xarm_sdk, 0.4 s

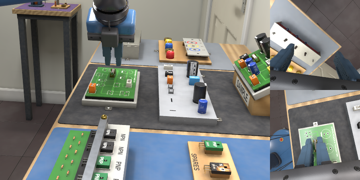R 435 -181 61, 25 43 -87, 87 -50 0, 13. L 562 119 129, 0 0 -100, 0 100 0, 94. Base. Camera 120 -878 298, 44 82 -38, 89 -46 4
right.set_servo_cartesian([435.3, -180.7, 60.6, 179.9, -29.5, 60.1])
right.set_gripper_position(117)
left.set_servo_cartesian([561.6, 119.0, 129.2, 180.0, 0.0, -180.0])
left.set_gripper_position(850)
base.move(0.0, 0.0, 0.0)

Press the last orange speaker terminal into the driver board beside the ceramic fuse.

right.set_servo_cartesian([495.8, -224.8, 55.9, 179.9, -12.6, 60.1])
right.set_gripper_position(217)
left.set_servo_cartesian([561.5, 118.9, 129.4, 180.0, 0.0, -180.0])
base.move(0.1, 0.1, 0.0)
